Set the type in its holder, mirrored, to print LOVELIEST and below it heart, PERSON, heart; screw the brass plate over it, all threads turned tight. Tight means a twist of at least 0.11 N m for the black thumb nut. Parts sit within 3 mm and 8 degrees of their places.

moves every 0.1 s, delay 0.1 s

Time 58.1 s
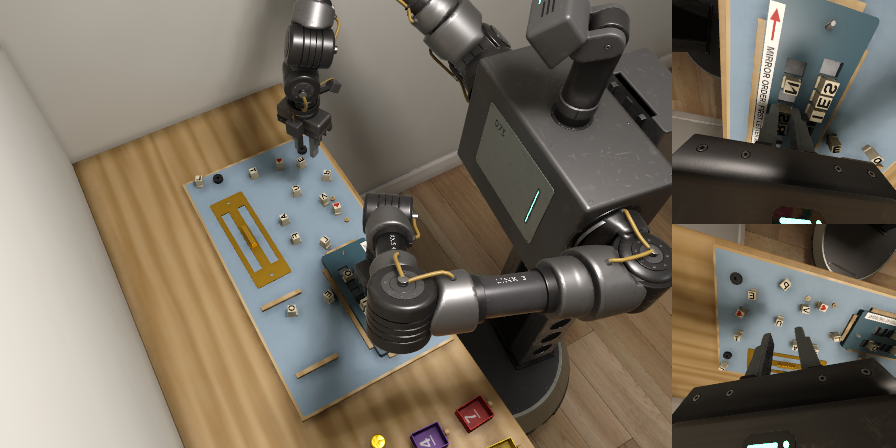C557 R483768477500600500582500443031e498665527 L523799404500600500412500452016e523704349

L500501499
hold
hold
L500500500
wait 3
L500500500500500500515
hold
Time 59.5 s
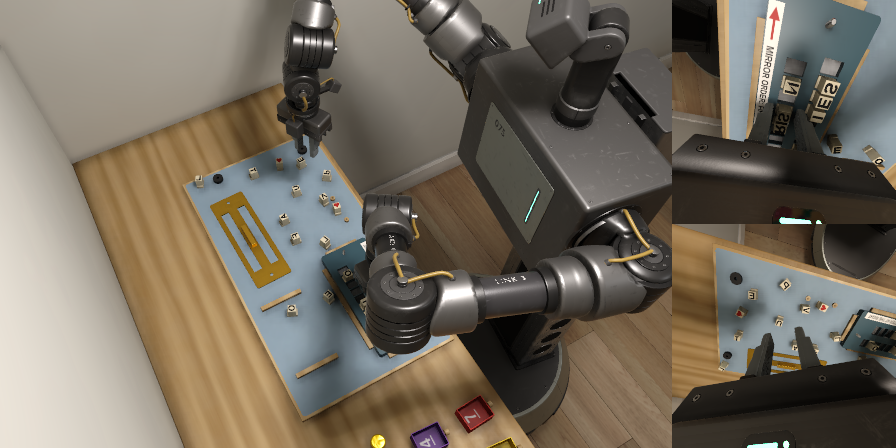C557 R483768477500600500582500443031e498665527 L522799404500600500412500452031e523704349

L499485499500501500500
L496485500500505500500
L490488500500513500500
L482493499500522500500
L474497498500533500500
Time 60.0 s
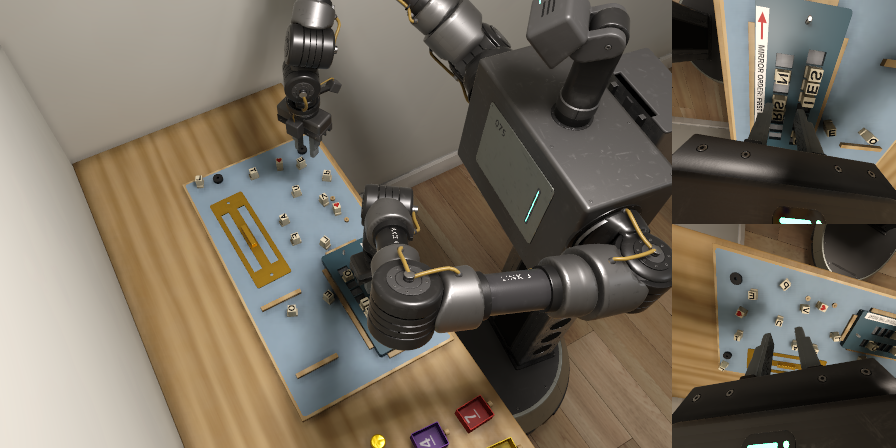C557 R483768477500600500582500443031e498665527 L519792403500600500406500465031e524699348

L467500498500542500500e500491507
L463502498500547500500e499492512
L464503498500547500500e499493512
L468504498500543501500e499494512
L474505498500535501500
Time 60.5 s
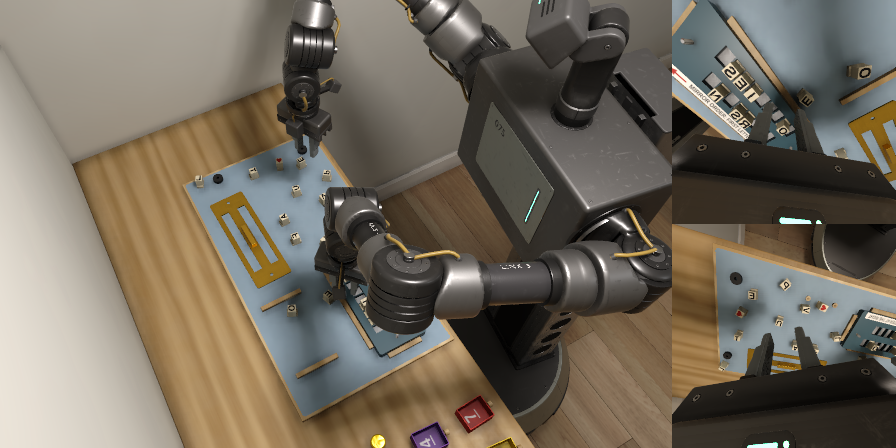C557 R483768477500600500582500443031e498665527 L502793403501600500409501542031e524695353

L482506499500524501500
L489506499500514500500
L495503499500506500500
L499501500
hold
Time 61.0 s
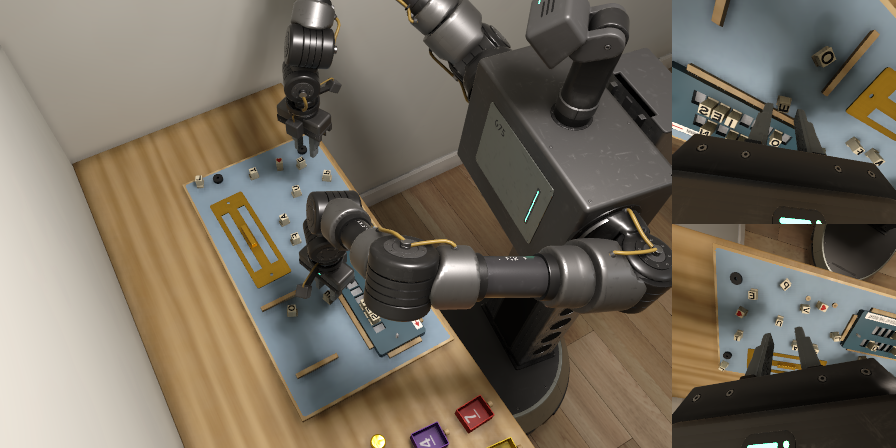C557 R483768477500600500582500443031e498665527 L494795402500600500427500568031e523695357

hold
hold
L500505500
L500510500
L501513500
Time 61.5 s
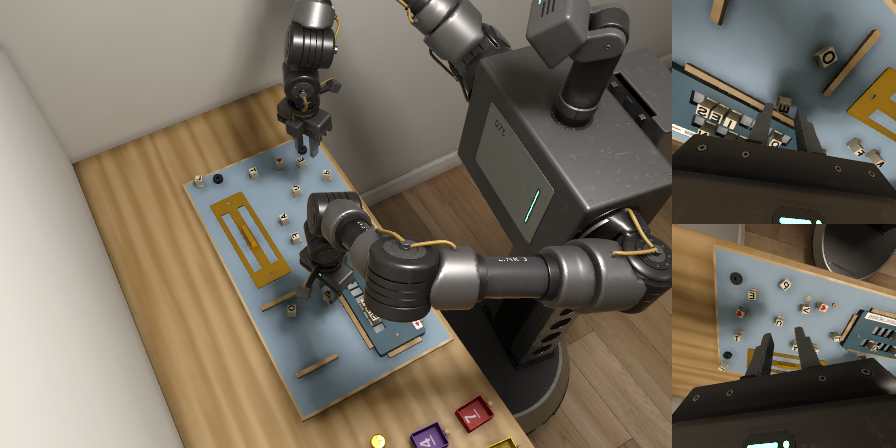C557 R483768477500600500582500443031e498665527 L494797402500600500427500568031e523695357

L501513500
L500510500
L500506500
hold
hold
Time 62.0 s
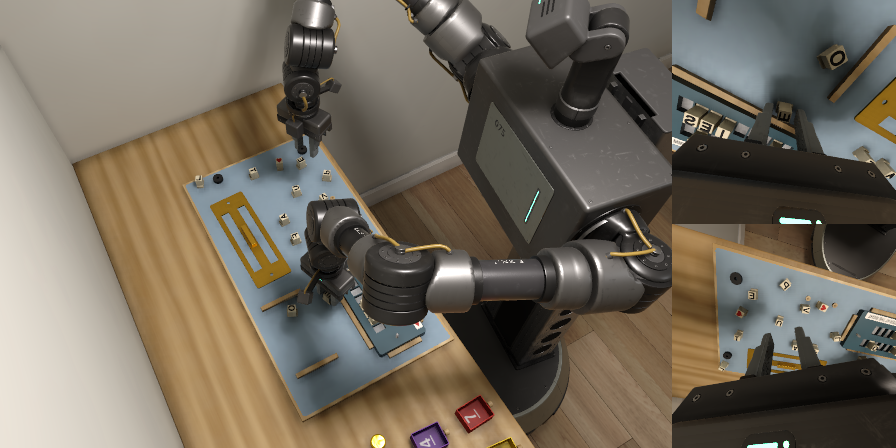C557 R483768477500600500582500443031e498665527 L495802402500600500427500568031e522700358

hold
L500500500501499500469
hold
L500500500500500500500
hold
hold
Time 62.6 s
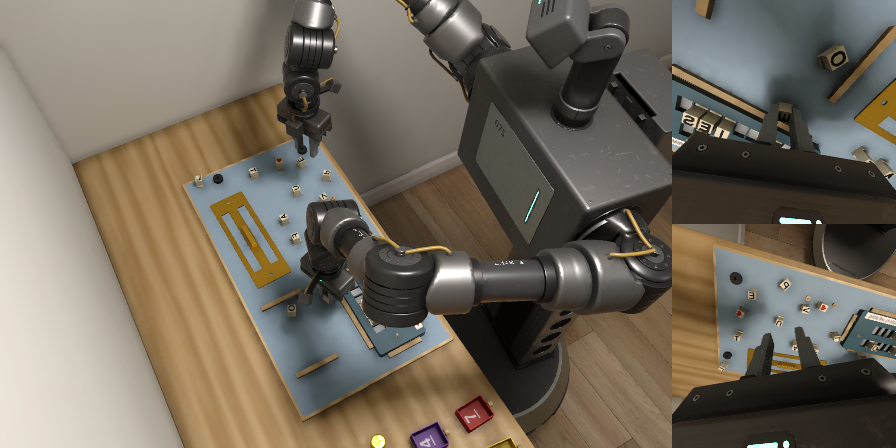C557 R483768477500600500582500443031e498665527 L494802402500600500426500568017e522700357

hold
L500495499
L500487499
L500479500
L501475500500499500500
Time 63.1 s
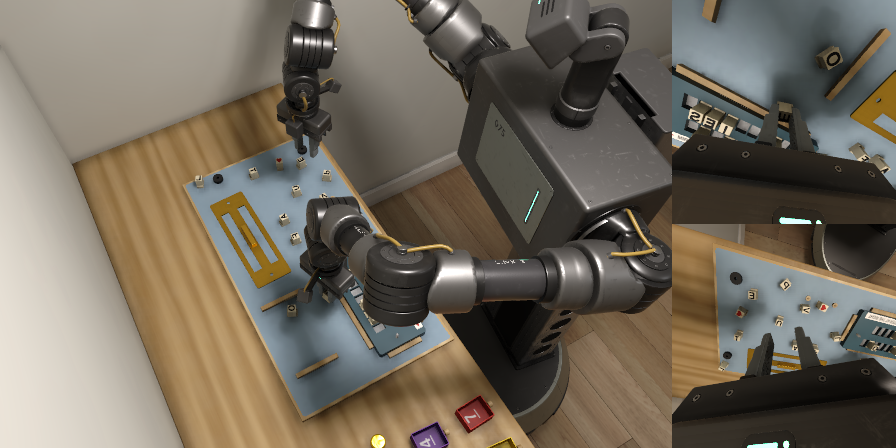C557 R483768477500600500582500443031e498665527 L494798402500600500426500568016e522698357

L504476501500494500500
L507483501500485500500
L511490502500475500500e502495495
L515495503500465500500e501500494
L518498504500457500500e500505493
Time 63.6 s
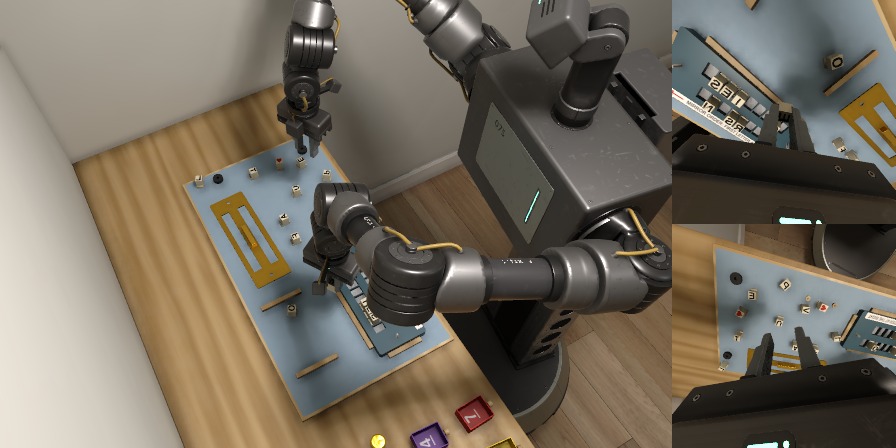C557 R483768477500600500582500443031e498665527 L497789403499600500413499550016e524692354

L520500504500453499500
L520501503500454499500
L517502503500459500500e500503496
L514504503500467500500e500498501
L509506503500478499500e499502503
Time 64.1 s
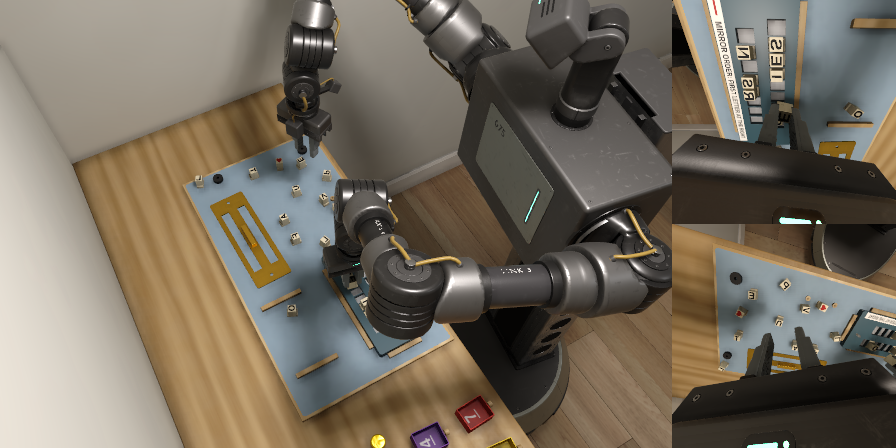C557 R483768477500600500582500443031e498665527 L508789405499600500406499467016e524695351

L505506502500488499500e499504500
L502503500e500501498
L501501500501499500500
L500500500
hold
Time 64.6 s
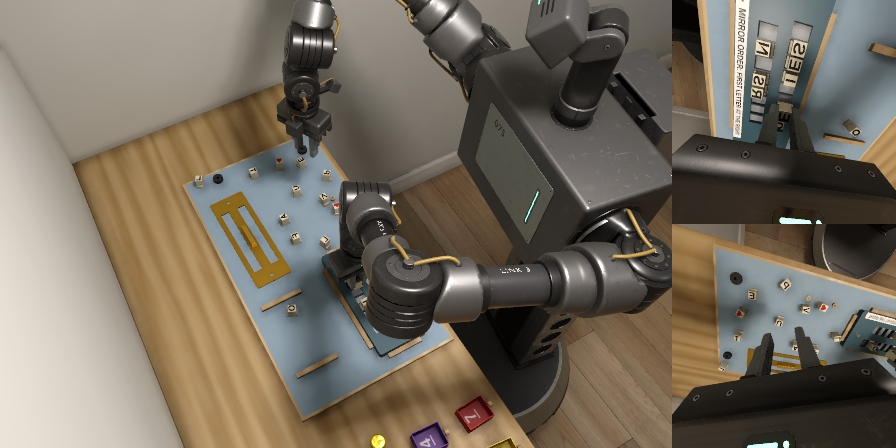C557 R483768477500600500582500443031e498665527 L510791405500600501412500452016e524696351

L500503500
L500508499499500500500
L500512499
L500514500
L500512500
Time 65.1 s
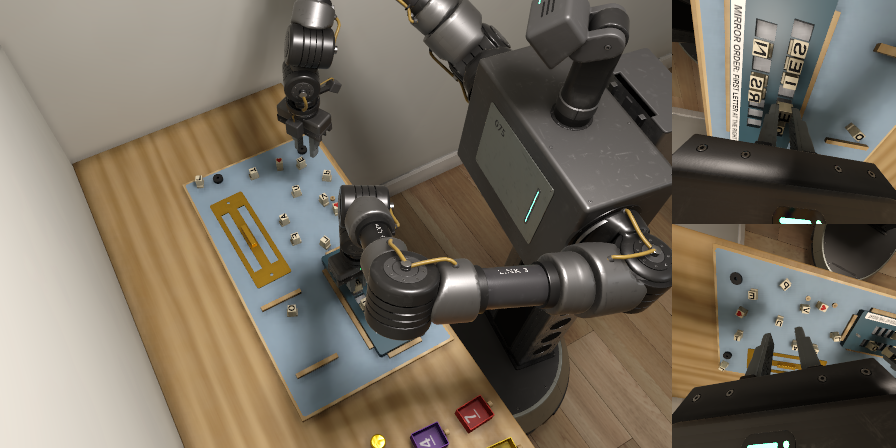C557 R483768477500600500582500443031e498665527 L510795405500600500412500452016e523698352

L500510500
L500507500
L500506500
hold
hold
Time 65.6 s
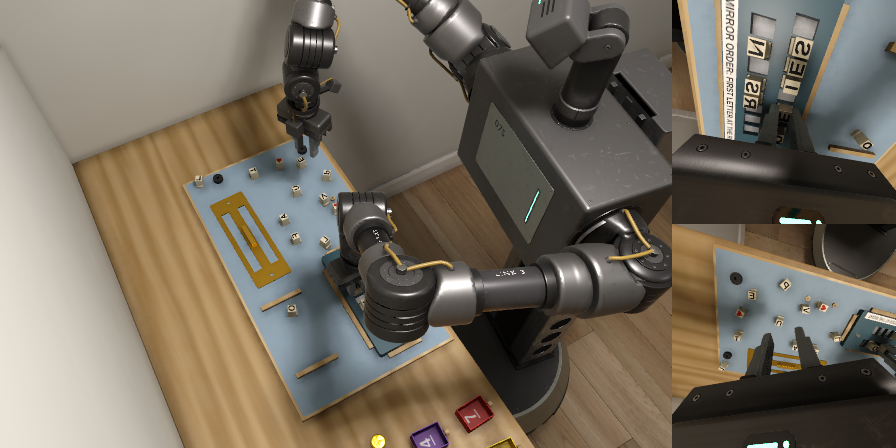C557 R483768477500600500582500443031e498665527 L509800405500600500412500452016e522703353

hold
L501500500500500500515
hold
hold
hold
L500497500
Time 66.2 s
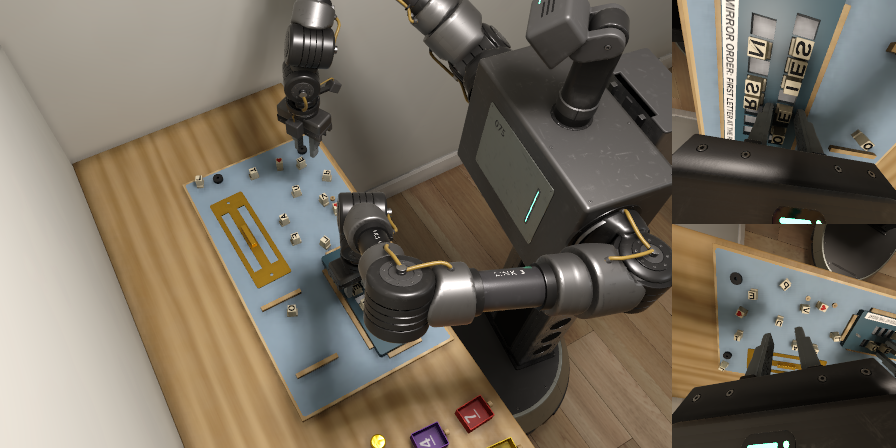C557 R483768477500600500582500443031e498665527 L510800405500600500412500452031e522703353

L500492500
L500486499
L499483499
L494485498500502500500
L486488495500505500500
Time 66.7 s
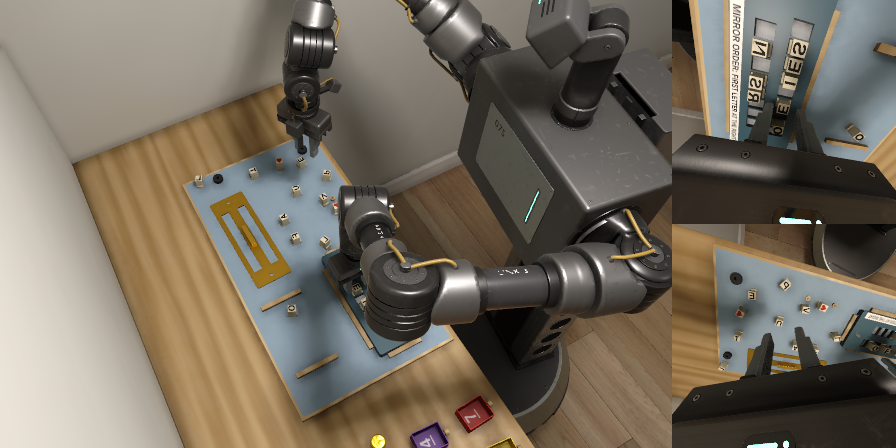C557 R483768477500600500582500443031e498665527 L509794405500600500412500452031e523699352

L475492492500509500500
L465497488500513500500e501491503
L458500486500516500500
L454501485500517501500
L456504485500516501500
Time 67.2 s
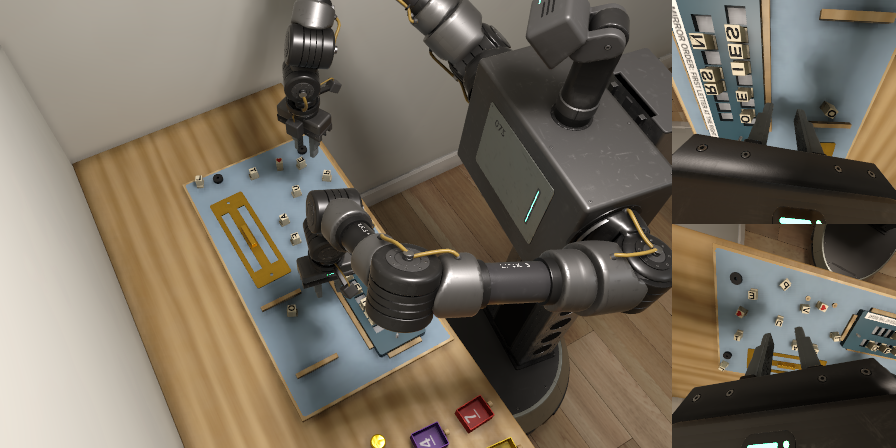C557 R483768477500600500582500443031e498665527 L492791400500600500404500473031e523695353

L461505487500514501500
L469507489500511501500
L480508494500508500500
L489507496
L496504499500502501500
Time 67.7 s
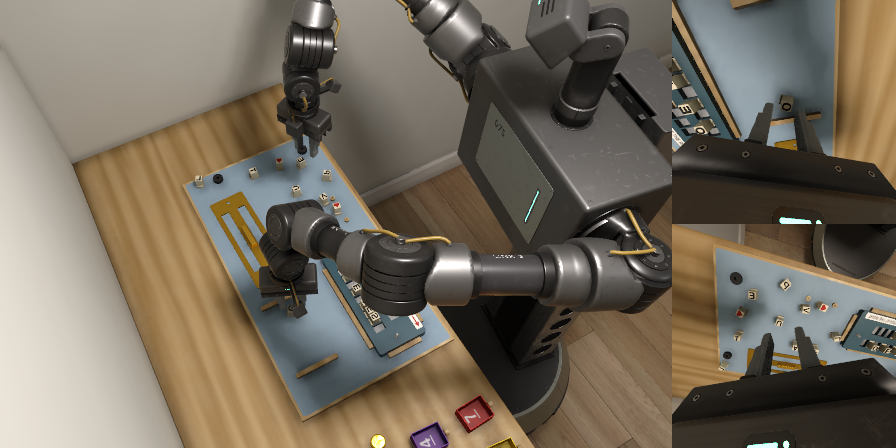C557 R483768477500600500582500443031e498665527 L476794394500600500400500493031e522699361

hold
hold
hold
L500505500499499500500
L501510500
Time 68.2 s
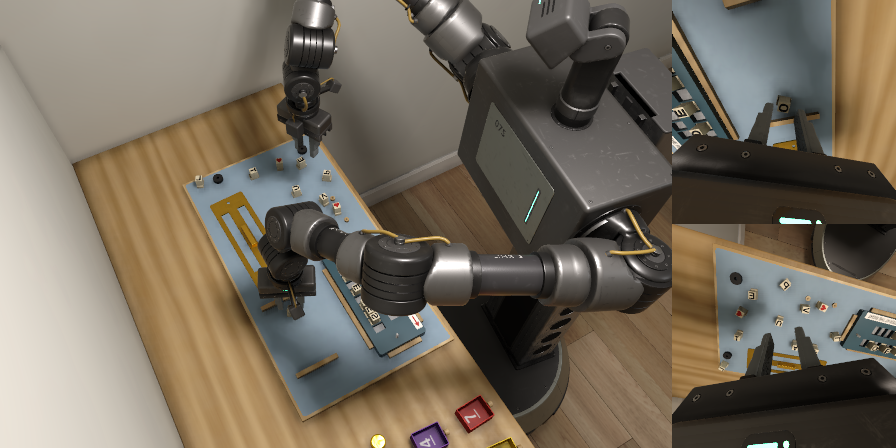C557 R483768477500600500582500443031e498665527 L475795394499600500400499494031e522700361

L501513500
L500513500
L500510500
L500506500
hold
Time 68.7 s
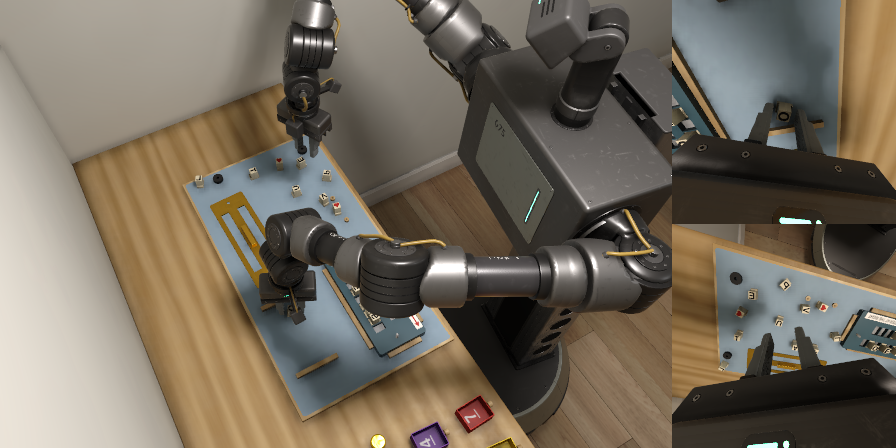C557 R483768477500600500582500443031e498665527 L475801394500600500400500494031e521704362

hold
hold
L500500500500500500469
hold
hold
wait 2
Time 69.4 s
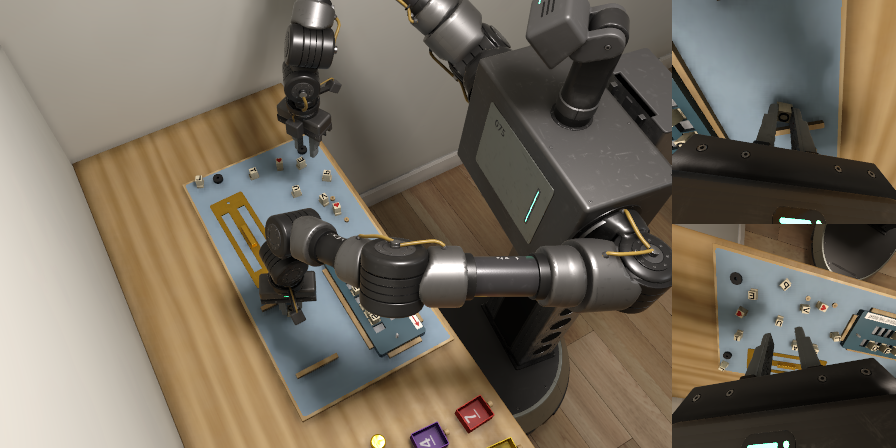C557 R483768477500600500582500443031e498665527 L475802394500600499400500494017e521705363

hold
L501495499
L501487500
L501479500501500500500
L501474500e503478497
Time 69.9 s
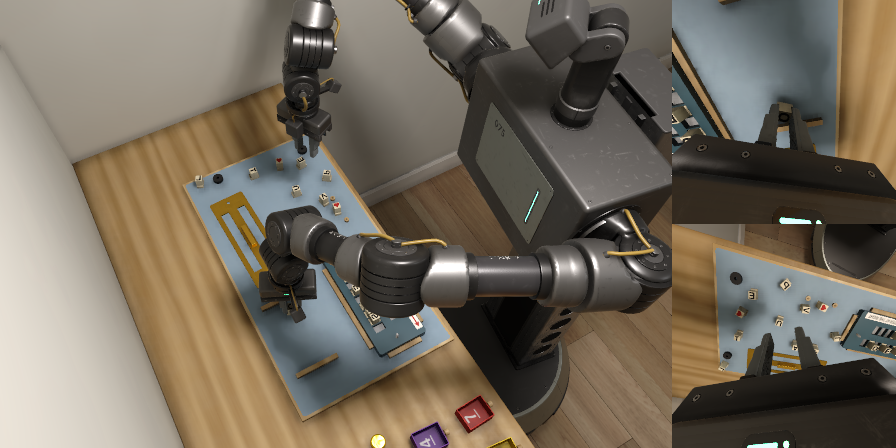C557 R483768477500600500582500443031e498665527 L475799394500600499400500494016e521703362

L507476500500498499500
L516483502500496499500
L527491503500493500500
L538495504500490500500
L546497505500489500500
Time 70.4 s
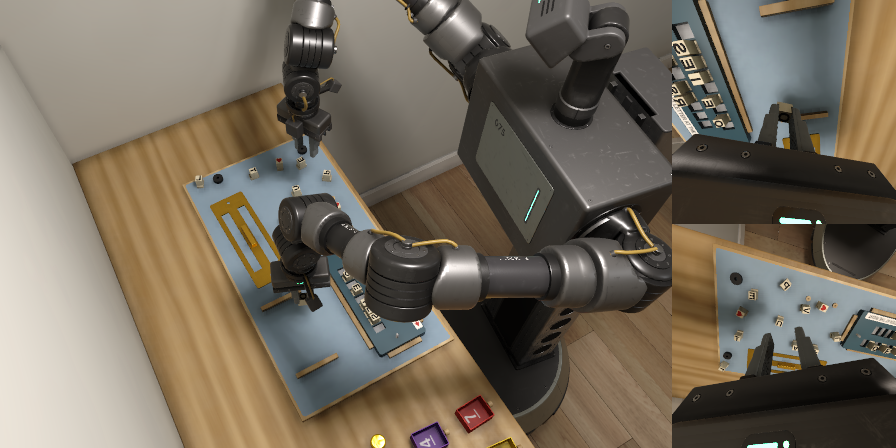C557 R483768477500600500582500443031e498665527 L482789395500600500401500488016e523694356

L551498506500488499500
L553499507500487499500e504499484
L553500507500486499500e503500489
L550502506500487499500e502501491
L544503505500489499500e500503496
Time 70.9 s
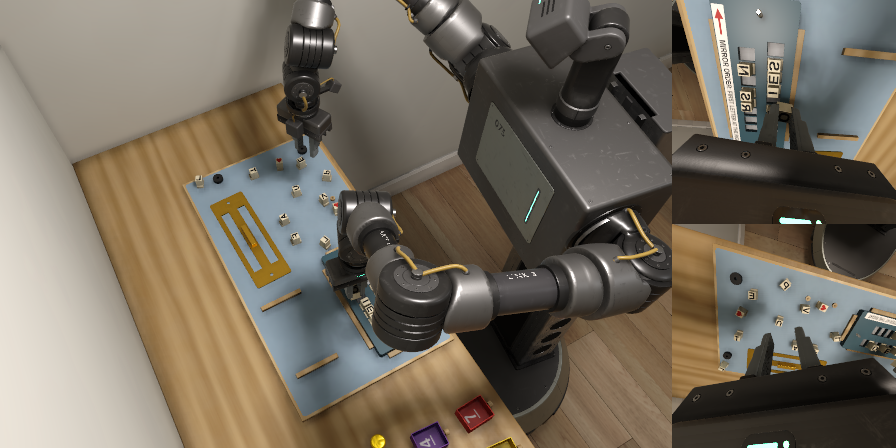C557 R483768477500600500582500443031e498665527 L508788398499600500406499465016e525693345

L535504504500491499500e499504499
L524506503500494499500
L512506502
L504503501500499500500
hold
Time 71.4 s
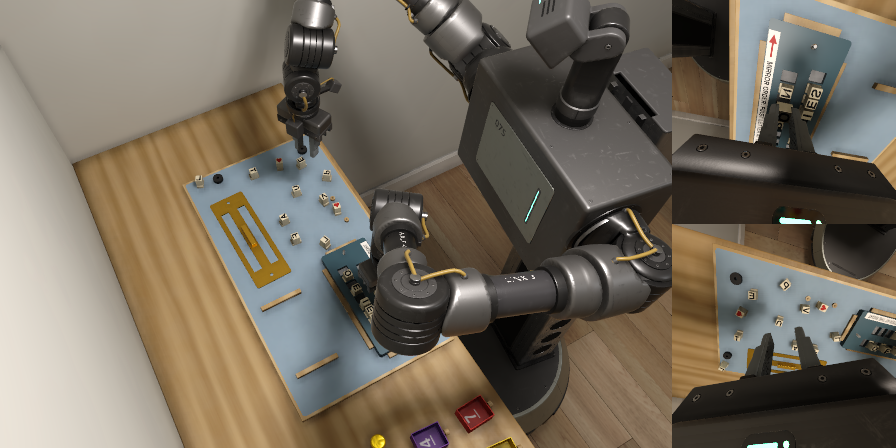C557 R483768477500600500582500443031e498665527 L525791399500600500412500452016e525695345

hold
L501506500
L501511500
L500514500
L500513500
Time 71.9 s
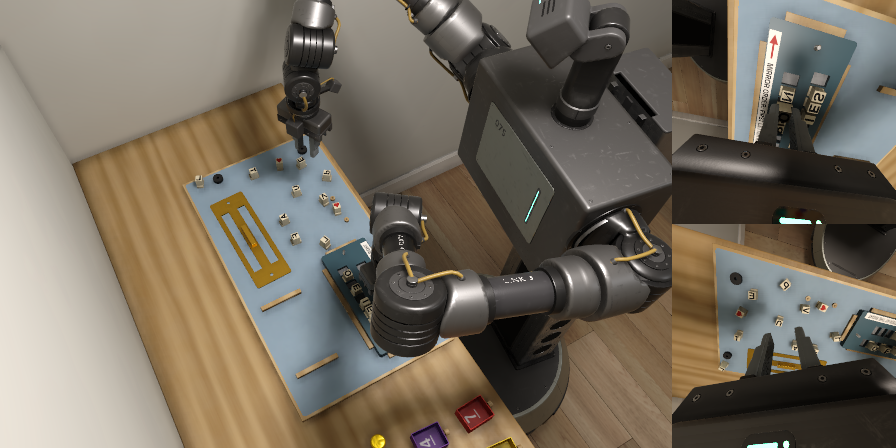C557 R483768477500600500582500443031e498665527 L525793399500600500412500452016e525697345

L500511500
L500509500
L500507500
L500505500
hold
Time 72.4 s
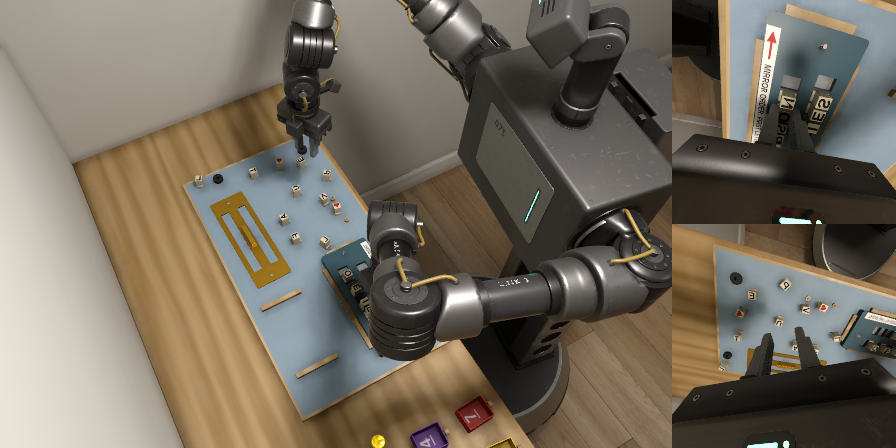C557 R483768477500600500582500443031e498665527 L525799399500600500412500452016e524702346

hold
L500500499500500500515
hold
hold
hold
L501499500
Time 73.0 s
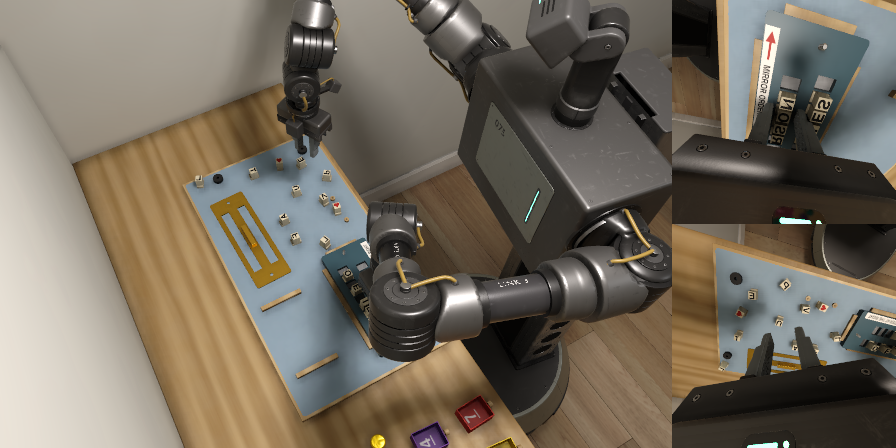C557 R483768477500600500582500443031e498665527 L525800399500600500412500452031e524703346

L501494500
L500489500
L499485500
L497484500
L488486500
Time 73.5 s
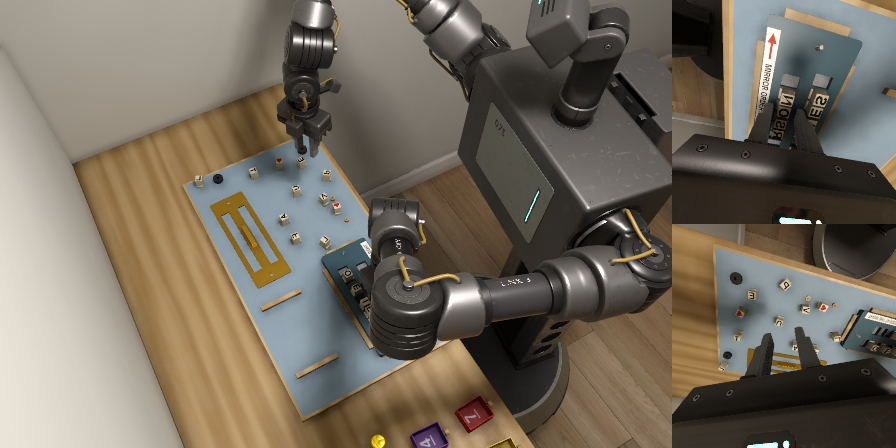C557 R483768477500600500582500443031e498665527 L525795399500600500412500452031e524699345

L477489499
L464494498e501492501
L454499498500501500500e499496507
L448501498e497500512
L445501498
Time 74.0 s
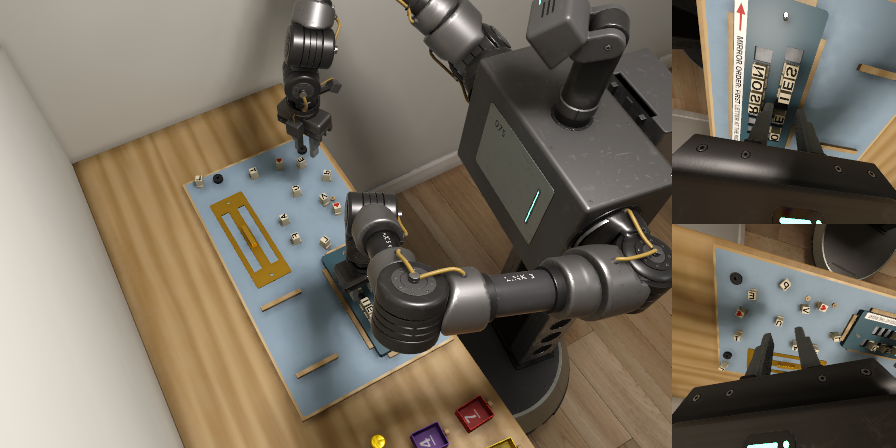C557 R483768477500600500582500443031e498665527 L512791399500600500412500452031e525695346

L444502498
L446504498
L450505498
L457507499500501501500
L470508499
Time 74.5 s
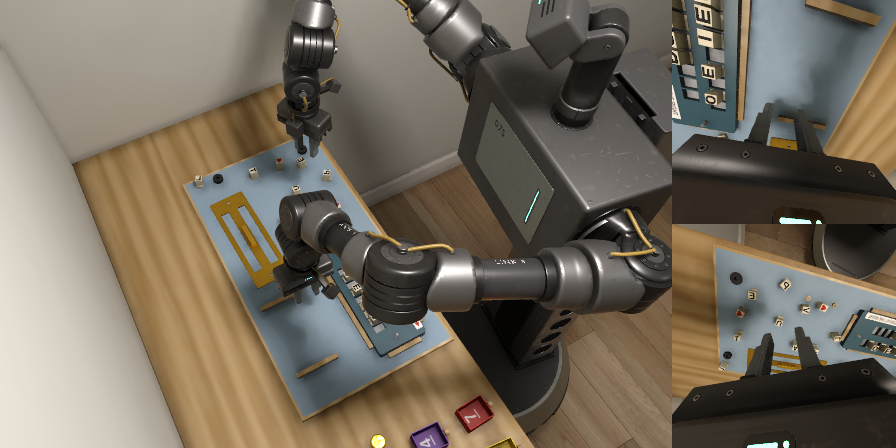C557 R483768477500600500582500443031e498665527 L483792398501600500412501453031e522699359

L482508499
L492505499
L497501500
hold
hold
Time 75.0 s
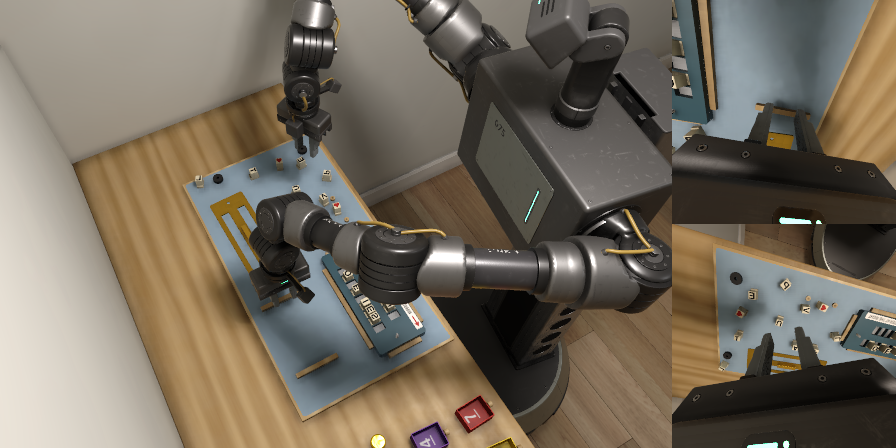C557 R483768477500600500582500443031e498665527 L471795398500600500411500454031e521704368

hold
R500499500
Re504502501 Le501499499
Re506505502 Le501501499
R501500500e506506502 L501500500e501503498
R500500500e504504501
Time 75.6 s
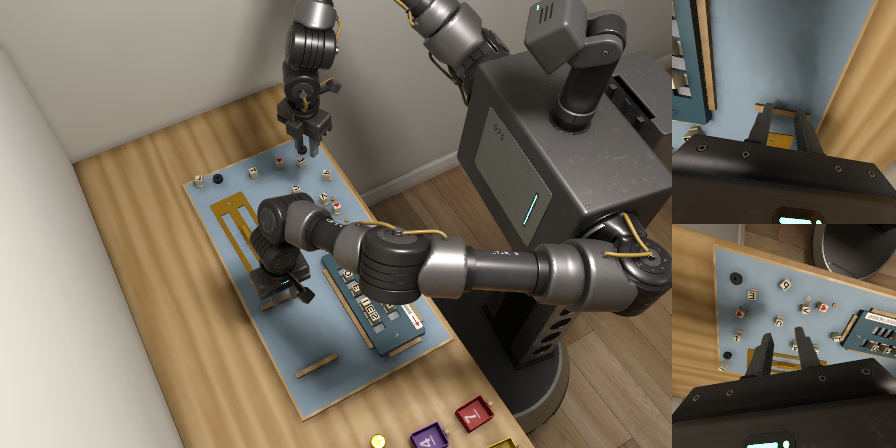C557 R483768477500600500582500443031e499666527 L471795398500600500411500454031e521704368

hold
hold
hold
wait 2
R500499501
R499498503500500501500
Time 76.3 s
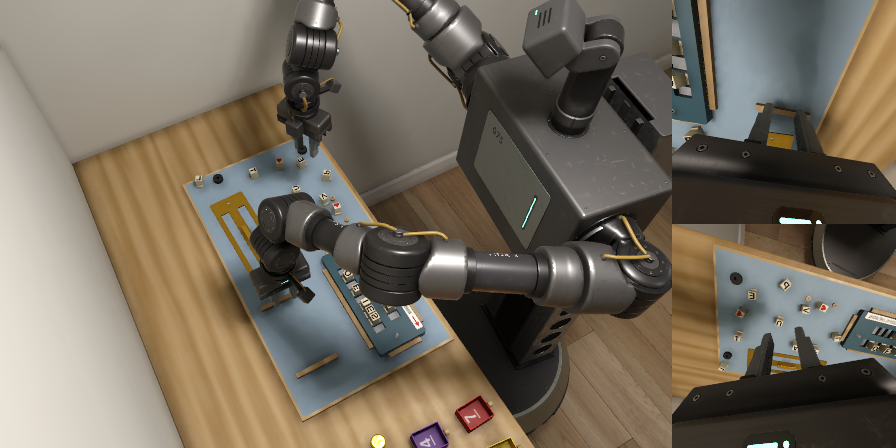C557 R483768477500600500582500443031e500667528 L471795398500600500411500454031e522704367

R497497505500501501500
R495496508500501502500
R494494511500501502500e508496510
R494493515499502502500e511496512
R492492517499502503500e513496516
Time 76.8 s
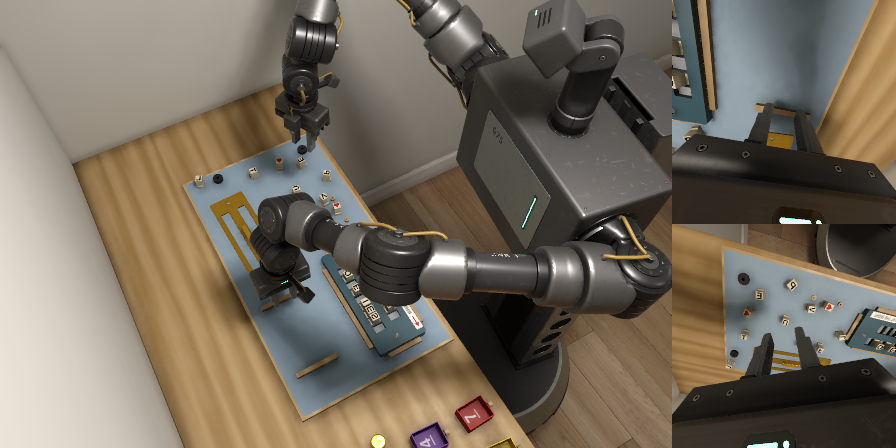C557 R481767479498600500582502442031e503666531 L471795398500600500411500454031e522704367

R492491520499502504500e514497518
R492491522499503504500e516497520
R492490524499503504500e518498521
R492490526498502504500e520500523
R493491527498502504500e521502525
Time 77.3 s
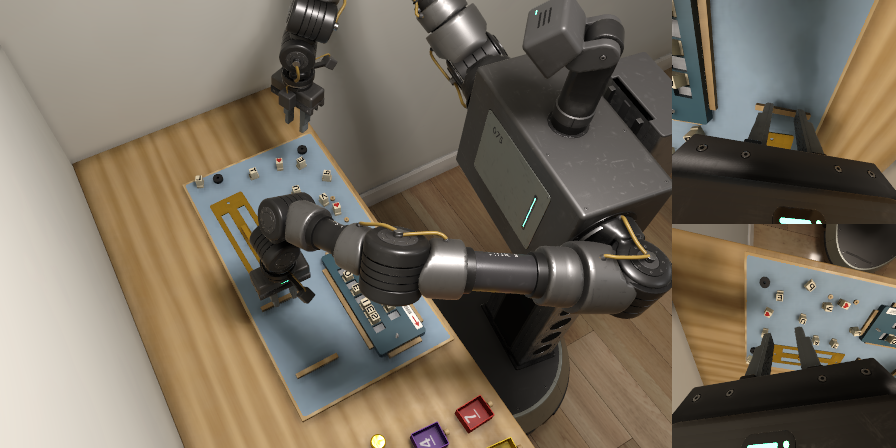C557 R477761491491600497578506438031e511665541 L471795398500600500411500454031e522705367

R495492528497503504500e522505526
R496494528497503504500e523507527
R497495528496502504500e525510528
R499498527496501503500e524514528
R500501525495501503500e522518526
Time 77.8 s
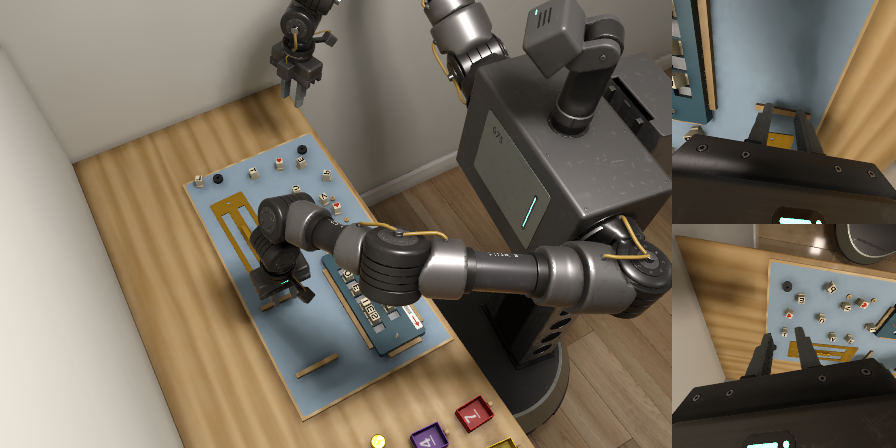C557 R474758505484598493576507435031e524668556 L471795398500600500411500454031e521704367

R501504522495500503500e522521526
R502507518494499503500e520525525
R502509514493498503500e517530523
R502512509493497502500
R502515503493495502500
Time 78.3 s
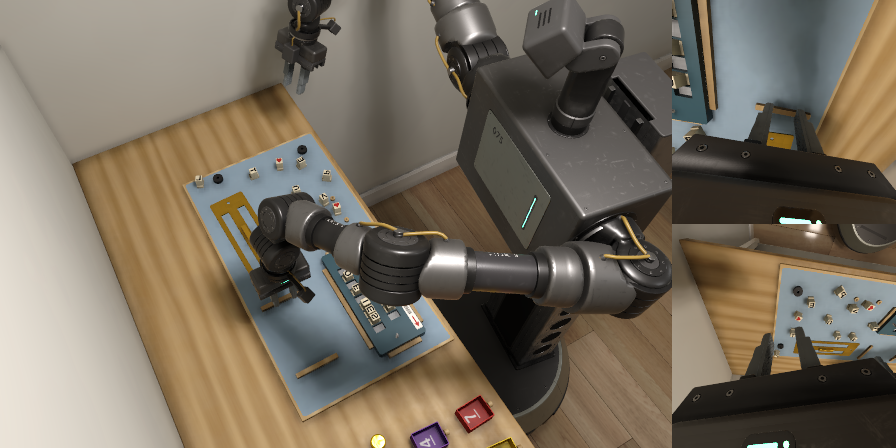C557 R475760517478596480576504435031e536681570 L471795398500600500411500454031e522704367

R501517497493493503500e507537515
R500517491492492503500e504539513
R499517485492490503500e498540508
R498517478493488503500e492540505
R497516473494487504500e487539500
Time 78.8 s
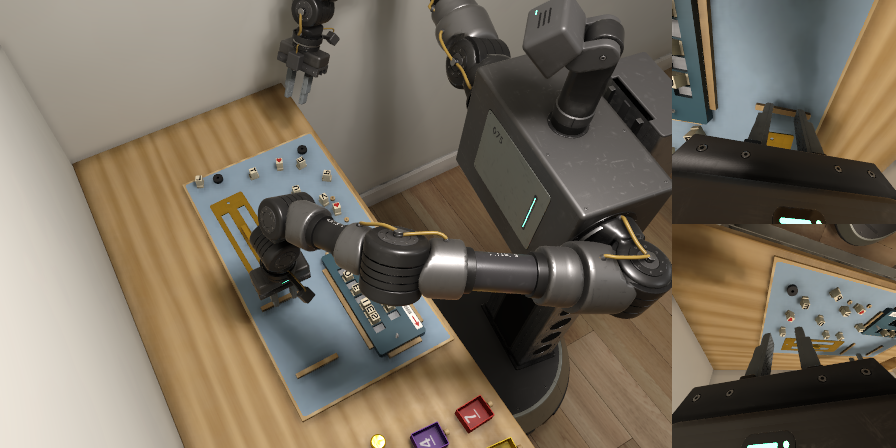C557 R475769515477590463584499446031e539701578 L471795398500600500411500454031e522704367

R496514467494485504500e483535496
R495511463494484505500e479534493
R495509460495483506500e476529488 Le501500500
R495505458497482507500e471522485
R496502454498479508500e468516481
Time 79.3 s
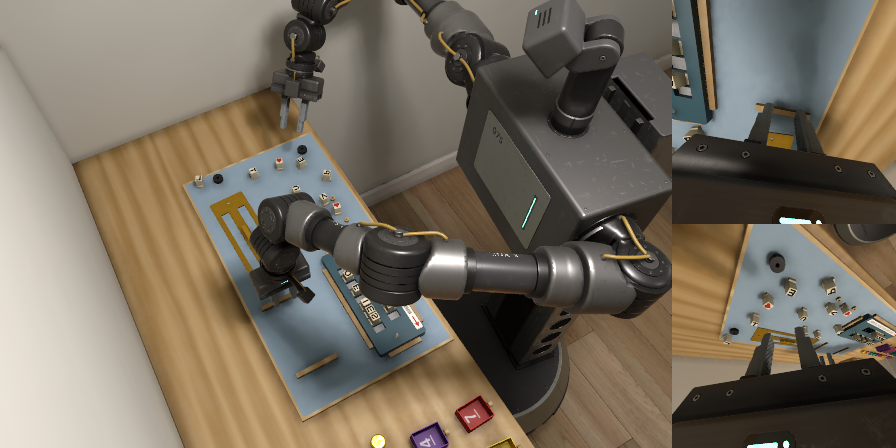C557 R472776498483584448596502471031e529720575 L471795398500600500411500454031e522704367

R498500457499479507500e468511479
R500498463501481506500e471506479
R503498469502483506500e472497480
R505498475504484505500e475491481
R507498483506485503500e478487482
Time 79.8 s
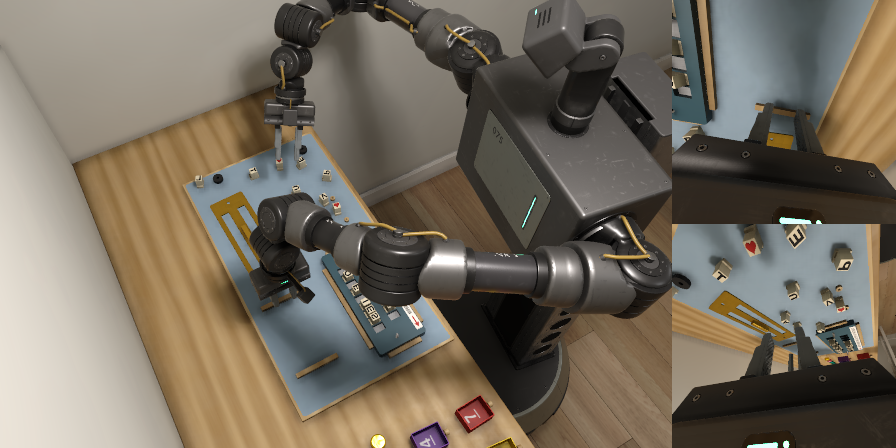C557 R471777476492582444599514508031e513724564 L471795398500600500411500454031e521705367

R508498489507486502500e480484484
R507499495508488502500e484483486
R507499501509490502500e488481488
R506498505510491501500e489477488
R505496507510492501500e491476489
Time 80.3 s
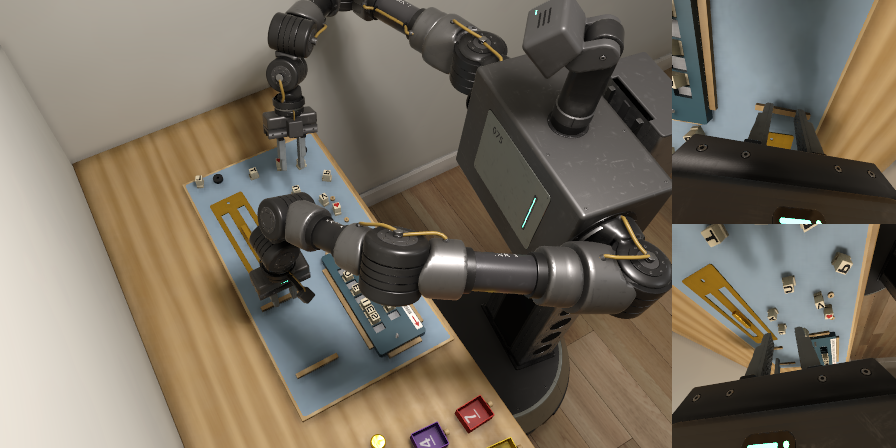C557 R474776471501588453593516532031e503716556 L471795398500600500411500454031e522704367

R503495509510493502500e493477489
R502495512510494502500e495478490
R501494514509494501500e498476493
R501494515509495501500e499476493
R500493516509496502500e500477493
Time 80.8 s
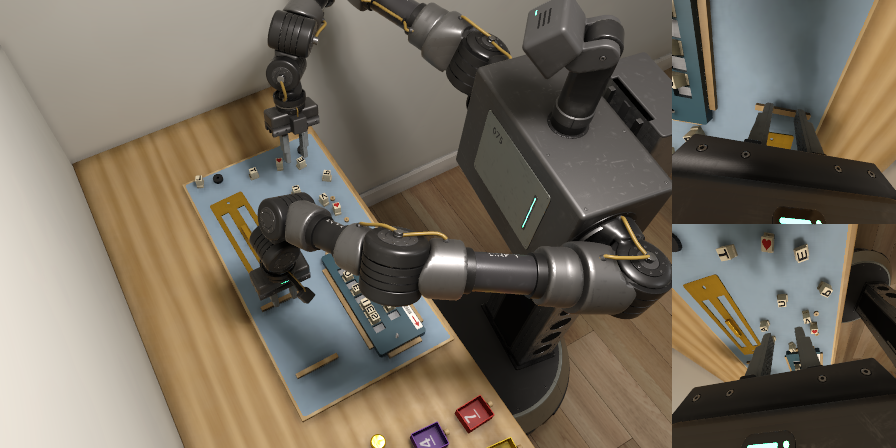C557 R476774477504596472587510548031e500703551 L471795398500600500411500454031e522705367

R499492516509497502500e501478494
R499492516509498502500e502478495
R499492516508498501500e502481495
R499492515507499501500e503483496
R499492514506499501500e504485497
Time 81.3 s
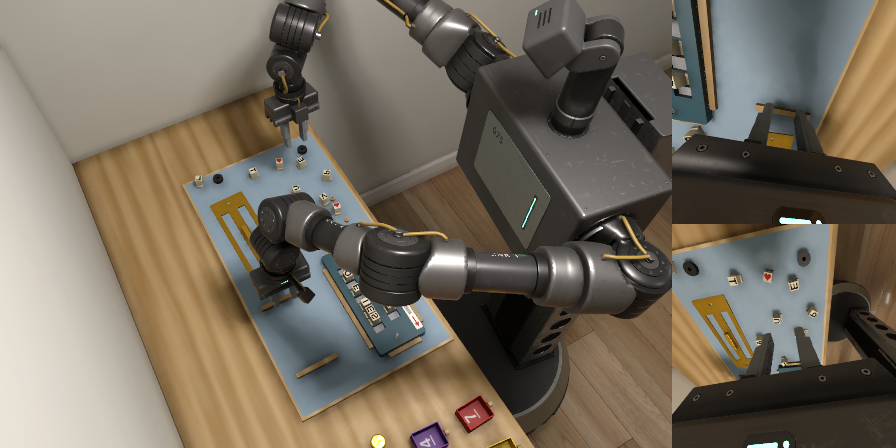C557 R476770486502599488584505554031e501692548 L471795398500600500411500454031e522704367

R499492513506499501500e504485498
R499493512505500501500e504486498
R500495510504500501500e503490498
R500495508503500501500e503493499
R500496506502500501500e503493499
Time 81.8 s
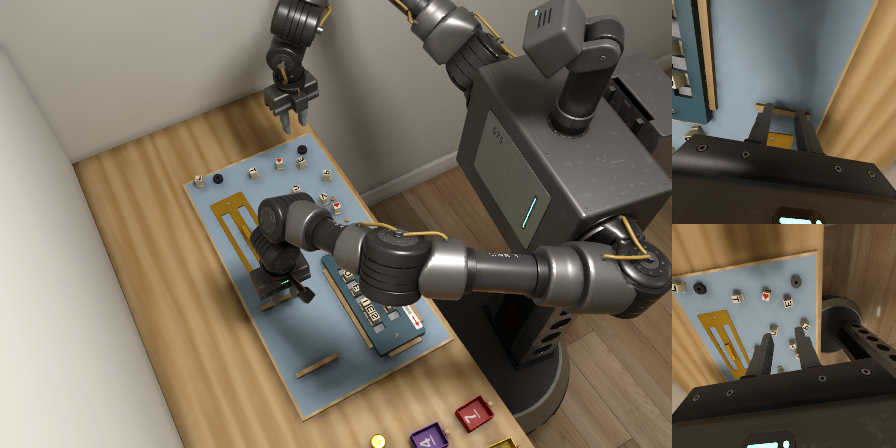C557 R476766493501600497584501555031e503685547 L471795398500600500411500454031e522705367

R500498504502500500500e501496499
hold
hold
R500499500
hold
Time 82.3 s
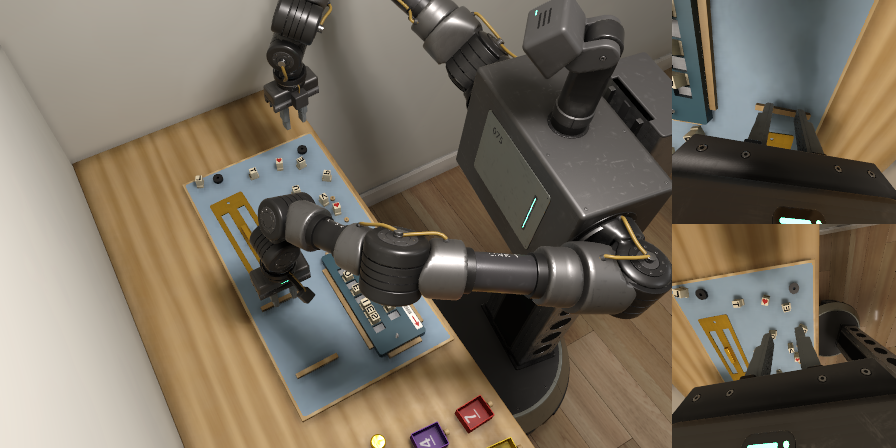C557 R476765494500600500584500555031e504683547 L471795398500600500411500454031e522705367

hold
R500505500 L504495495
R501511500 L510491489
R502521500 L519487480
R502530500 L527485471
R502539500 L533482462
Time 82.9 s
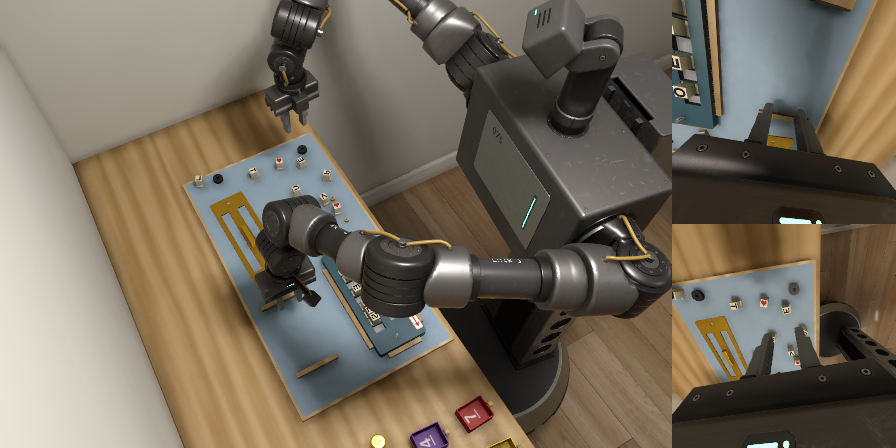C557 R476770495500600500584500555031e502685547 L476792393500600500411500454031e523701359

R502544500 L538481458e520479442
R502541501 L540481456e525478444
R503535501 L541482456e528481447
R502525501e495518500 L541482456e531483450
R501515500e497514502 L540482457e534484453
